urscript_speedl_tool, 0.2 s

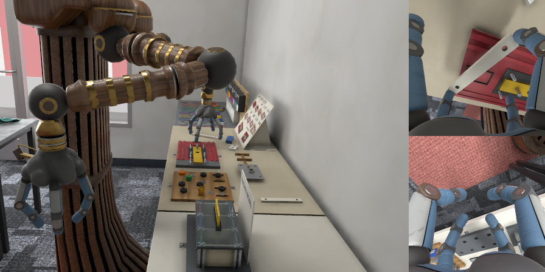R -326 445 729, 0 100 0, 93 0 37, 60, tips 0 -40 179, 40 0 179, 0 40 179, -40 0 179. L 35 569 1922, 0 100 1, 91 0 -41, 165, tips 0 94 179, 121 0 175, 0 -90 179, -116 0 176. Base. Camera 644, 2 29 96, 100 -5 0

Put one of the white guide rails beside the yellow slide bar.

speedl(in_tool([0.000, 0.000, 0.000, 0.00, 0.00, 0.00]), a=5) # right
rq_move(177) # right
set_thumb([0.000, 0.000, 0.000]) # right
set_index([0.000, 0.000, 0.000]) # right
set_middle([0.000, 0.000, 0.000]) # right
set_ring([0.000, 0.000, 0.000]) # right
speedl(in_tool([-0.170, 0.076, -0.040, 0.00, -0.05, 1.24]), a=5) # left
rq_move(59) # left
set_thumb([0.000, 0.000, 0.000]) # left
set_index([0.000, 0.000, 0.000]) # left
set_middle([0.000, 0.000, 0.000]) # left
set_ring([0.000, 0.000, 0.000]) # left
set_base([0.000, 0.000, 0.00])
